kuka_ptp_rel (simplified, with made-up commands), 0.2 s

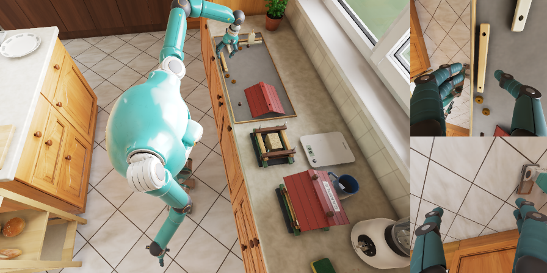R joints 33 1 143 66 164 53 -35, 3 -435 414, 1 0 -100, 0 100 0, 126, tips 0 -75 146, 12 74 147, -12 74 147. L joints 71 114 -80 89 -68 85 2, 283 611 965, -21 -5 -98, 95 22 -22, 57, tips 0 37 146, 12 -37 146, -12 -36 147. Torso joints 466. Base. Camera 249 -484 1866, -4 50 -86, 100 8 0

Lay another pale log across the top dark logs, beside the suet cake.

L: PTP_REL {A1 -1.44, A2 -0.67, A3 -1.09, A4 0.35, A5 0.06, A6 -2.73, A7 0.00}
L: GRIP(33.4)
L: SET_thumb({thumb_x 0.0, thumb_y -8.4, thumb_z 0.0})
L: SET_index({index_x 0.0, index_y 8.7, index_z 0.0})
L: SET_middle({middle_x 0.0, middle_y 8.4, middle_z 0.0})
